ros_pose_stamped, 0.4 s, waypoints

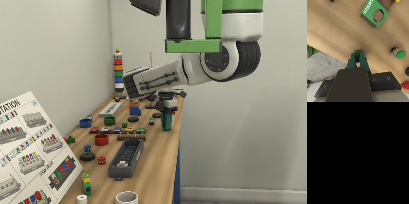R 537 -564 22, 0 0 -100, 71 -70 0, 15. Base. Camera 411 796 459, 13 -96 -23, -99 -13 -3
pose: {position: {x: 0.5368, y: -0.5645, z: 0.0224}, orientation: {x: 0.922, y: 0.388, z: 0.001, w: 0.000}}
gripper: {position: 0.0149}
base: {forward: 0.0000, left: 0.0000, turn_left: 0.000}

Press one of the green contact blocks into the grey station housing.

pose: {position: {x: 0.5369, y: -0.5646, z: 0.0593}, orientation: {x: 0.923, y: 0.384, z: 0.002, w: 0.000}}
gripper: {position: 0.0000}
